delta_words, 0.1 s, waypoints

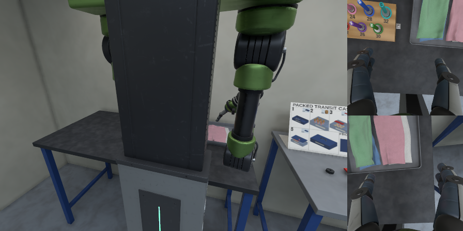R 341 393 876, 11 91 39, 96 1 -28, 126, tips 0 -75 145, 12 74 146, -12 74 146. L 18 387 946, 8 96 25, 96 -1 -29, 126, tips 0 75 145, 12 -74 147, -12 -74 146. Base. Camera 577, 0 38 93, 100 -1 0

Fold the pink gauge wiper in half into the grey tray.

R right 2 up 2 near 12 tipaway 0t500500500i500500500m500500500 L left 9 up 2 near 1 tipaway 0 close 1t500500500i500500500m500500500 B500500500
